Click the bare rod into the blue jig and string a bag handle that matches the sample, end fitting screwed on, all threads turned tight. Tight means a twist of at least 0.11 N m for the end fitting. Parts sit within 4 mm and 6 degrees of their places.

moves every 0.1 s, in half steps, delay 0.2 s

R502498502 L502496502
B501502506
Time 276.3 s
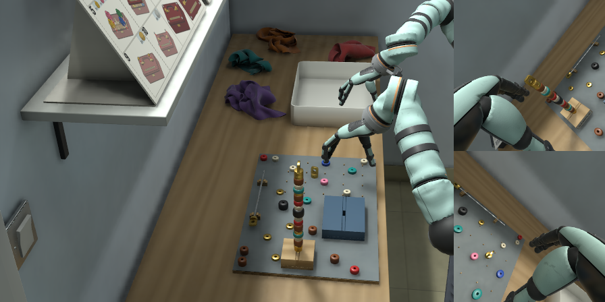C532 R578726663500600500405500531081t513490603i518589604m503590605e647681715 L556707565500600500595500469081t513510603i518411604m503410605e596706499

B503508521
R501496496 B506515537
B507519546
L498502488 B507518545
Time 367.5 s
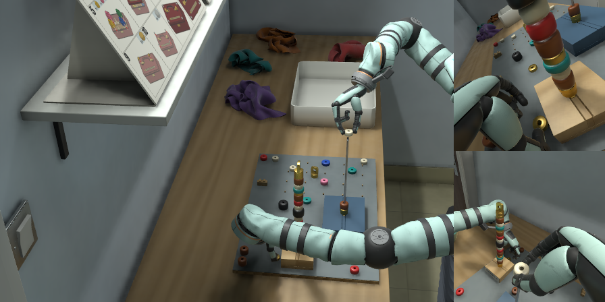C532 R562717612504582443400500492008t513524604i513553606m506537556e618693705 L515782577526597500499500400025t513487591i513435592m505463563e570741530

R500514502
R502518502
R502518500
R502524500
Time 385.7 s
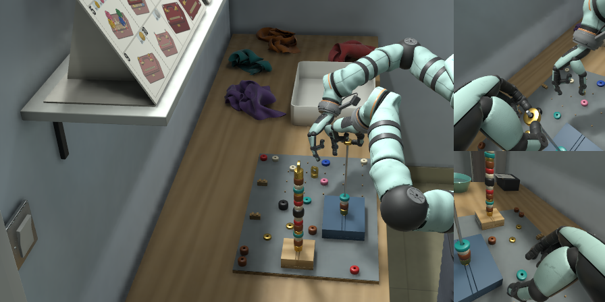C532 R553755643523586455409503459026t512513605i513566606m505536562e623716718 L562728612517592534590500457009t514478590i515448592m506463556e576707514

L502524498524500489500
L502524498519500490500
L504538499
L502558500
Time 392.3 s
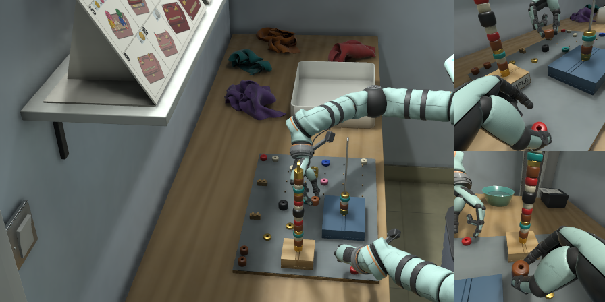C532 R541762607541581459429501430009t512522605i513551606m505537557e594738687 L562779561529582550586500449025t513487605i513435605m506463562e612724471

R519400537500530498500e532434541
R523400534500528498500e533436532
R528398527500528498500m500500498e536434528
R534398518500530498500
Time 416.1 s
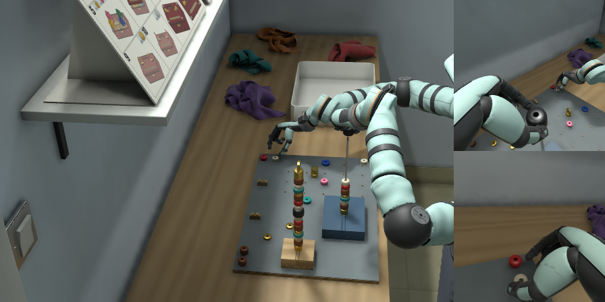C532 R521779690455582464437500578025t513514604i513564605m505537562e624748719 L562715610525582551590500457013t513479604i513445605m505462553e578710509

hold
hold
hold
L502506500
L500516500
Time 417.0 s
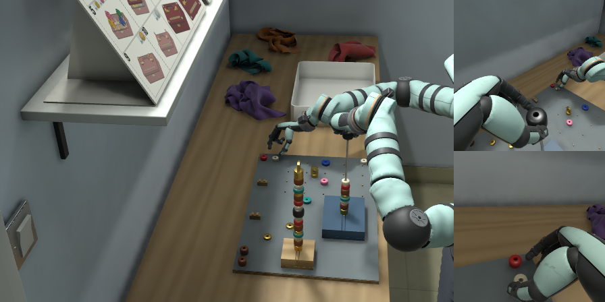C532 R521779690455582464437500578025t513514604i513564605m505537562e624748719 L562719611525582551590500457013t513479604i513445605m505462553e577712509

L502520500
L502528498
L502548498
L502568498
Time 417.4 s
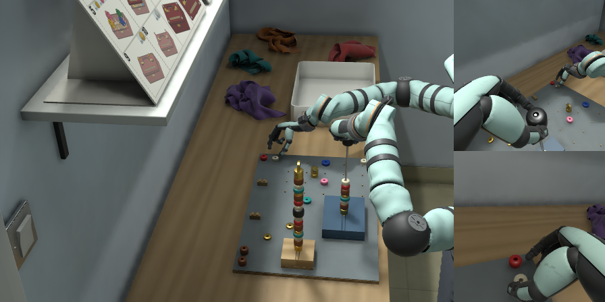C532 R521779690455582464437500578025t513514604i513564605m505537562e625748719 L562725611525582551590500457013t513479604i513445605m505462553e577715508

L502580498
L502584500
L502572500
L502552500
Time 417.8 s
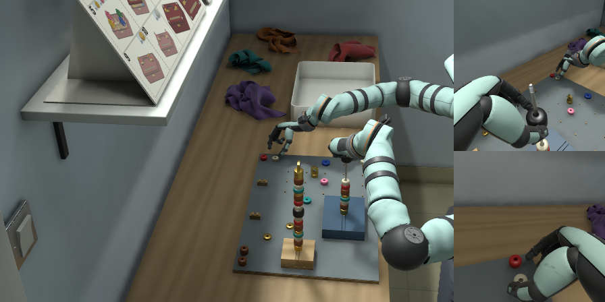C532 R521779690455582464437500578025t513514604i513564605m505537562e624748719 L562740611525582552590500457013t513479604i513445605m505462553e576725506

L502528498
Lt503489498
hold
hold
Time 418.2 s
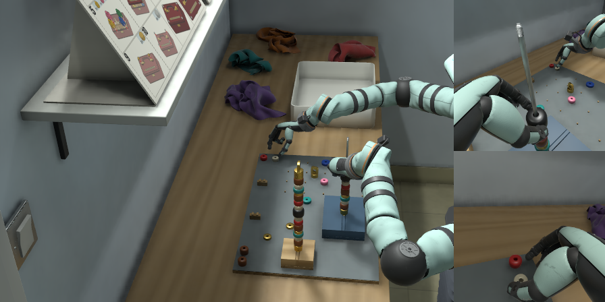C532 R521779690455582464437500578025t513514604i513564605m505537562e624748719 L562750611525582552590500457013t513479604i513445605m505462553e577730505

R502510498t500505500i500495500 Lt500495499i500505499
R502524498 L501496496t499500500i500500501
R502530500i500495500 L494496479502500502500t499501500i500499500
R504528499t499504500i500495500 L487496454505500503500t499502500i500499500
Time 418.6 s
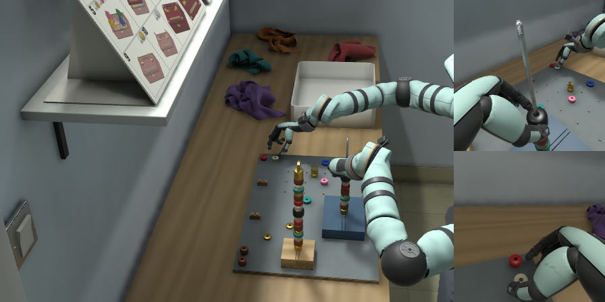C532 R521780690455582464437500578024t513514604i513564605m505537562e625749718 L562750611525582551590500457013t515479604i513445605m505462553e577730505

R504514499t499504500i500495500 L482498428507500503500i500498499
R502500498500498500500i500495500 L478504408509498504500t499507500i500491500m500501504
Rt500504500i500494500 L479512402509498504500t499506500m500500505
Rt500504500i500494500 L477516403507498505500m500500505
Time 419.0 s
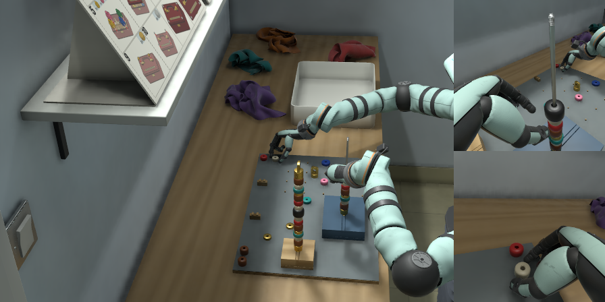C532 R521786690455582463437500577015t513519604i513557605m505537562e625752718 L559750602523581554590502457016t514481604i513443605m505462553e582731495

Rt500504500i500494500 L472520406507498505500m500500505
R504494499t500499500i500497500 L464522409507498505500m500500504
R506474491502494500500t501504499i501495498 L454524417507498503500m500501504
R512452479502488500500t501508498i502491497m500500498 L443526425505496503500
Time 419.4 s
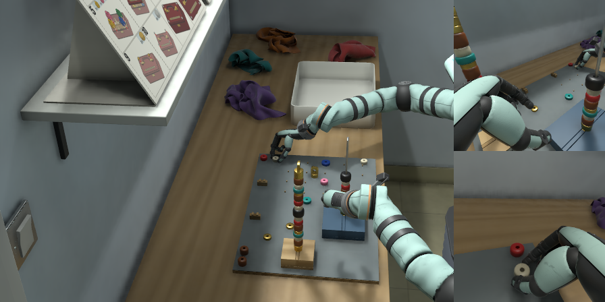C532 R521786690456582463436500577010t513523605i513552606m505537562e625752718 L553754581519578560591509459025t513486604i513435606m505463558e599729478

R522434463502482500500t501512497i502490496m500500497e502464510 L430526440
R532424445500476500500 L419526458500496502500
R537422436500474500500t501512497i501490497m500500497 L411524482500496500500
R540424431502472500500m500500497 L407522503498496498500
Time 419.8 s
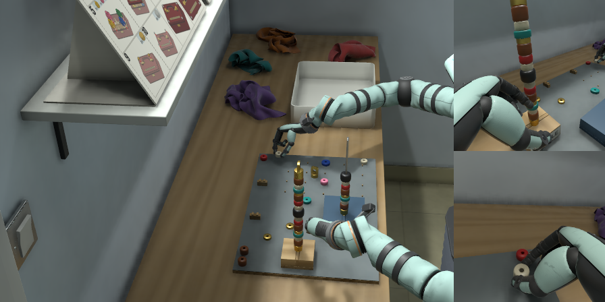C532 R525775684460582460429499570008t513523604i514550605m505537560e626745720 L538761563516576563592512462025t513487604i513435606m505464562e604734475

R541428429502472498500 L407520524496496499500
R541430429500472498500 L412518539494496499500
R543428427498470498500i502489496m500500497 L416520551491498498500
R543428427500470500500 L421520558489498496500
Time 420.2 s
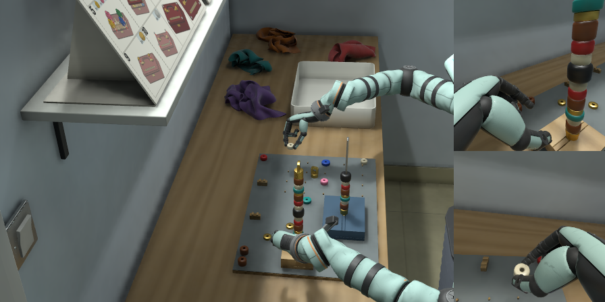C532 R532762671467583455417498556008t513524604i513551606m505537557e626739721 L520765563516576563592511463025t513487604i513435606m505464562e594742484

R543430427500470500500 L427524565489496496500
R543430425500470498500t501511497m500500498 L435530567487496498500
R541430425500470498500 L455532553487498498500
R541430425498470498500 L477530537489500498500
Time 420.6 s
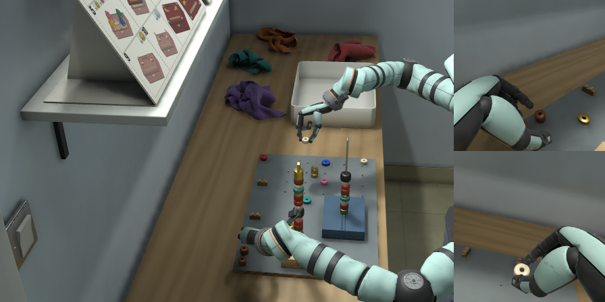C532 R542745653479583448406499535008t513523604i513550605m505537554e622731719 L500772576519579559593504464025t513487604i513435606m505464562e576746509

R540430423498470498500 L492518520
R538430422498472498500
R538432422498474500500
R538434422498476500500
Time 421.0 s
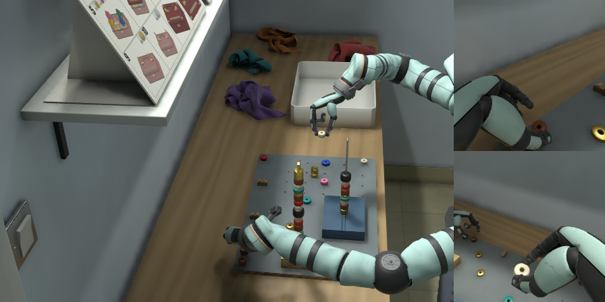C532 R550733638490583445401500516008t513523604i513550605m505537553e617725715 L494778582521581554593500464025t513487604i513435606m505464562e573747517

R538438422498478498500
R534448424498480500500
R528474442498488500500
R520496464498494500500
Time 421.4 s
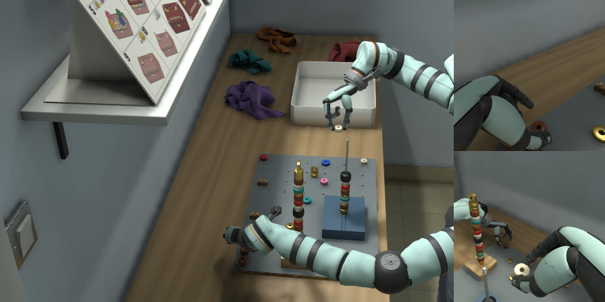C532 R558719621501583444400500498008t513523604i513550605m505537553e609717707 L494779582520582554593500464025t513487604i513435606m505464562e573747517

R509502484
hold
hold
hold
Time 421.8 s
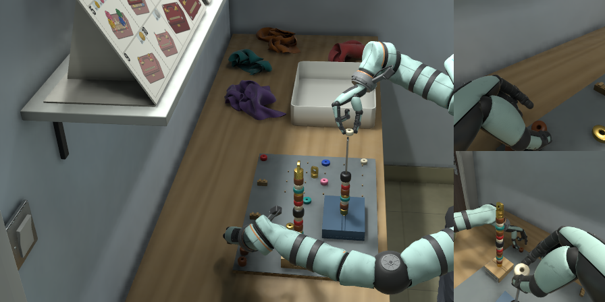C532 R562716612504582443400500492008t513523604i513550605m505537553e605715702 L494779582520582554593500464025t513487604i513435606m505464562e573747517

hold
hold
R505498503 L504494501
hold
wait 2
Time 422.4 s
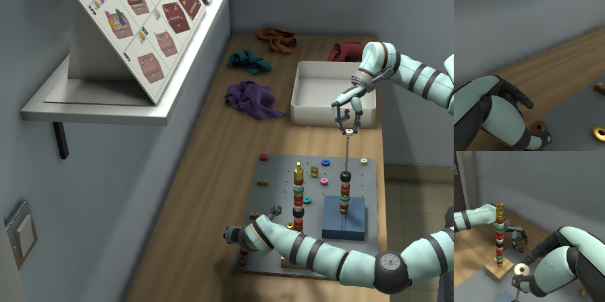C532 R562717612504582443400500492008t513523604i513550605m505537553e605715702 L494778583520582554593500464025t513487604i513435606m505464562e573747517

R500506498
R498516498
R498520498
R500522500
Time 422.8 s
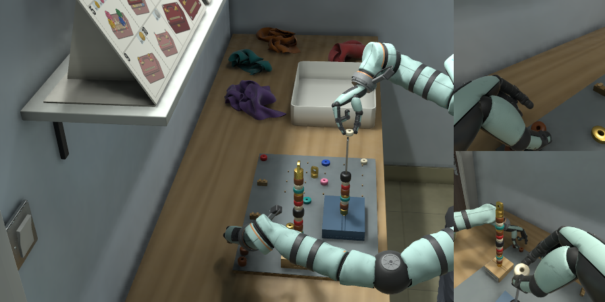C532 R562717612504582443400500492008t513523604i513550605m505537553e605715702 L495778583520582554593501464025t513487604i513435606m505464562e573747517

R502532502
R502548502t502511497i501490497m500501499
R504572499
R502588500
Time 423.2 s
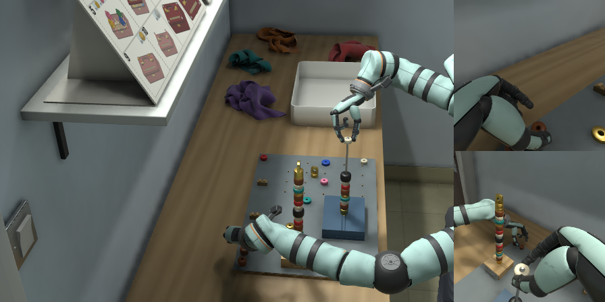C532 R562725612504582443400500492008t513523604i513550605m505537553e605721704 L495778583520582554593500464025t513487604i513435606m505464562e573747517

R502580500e503566507
R502560500e503554504
R504532499
R504508499
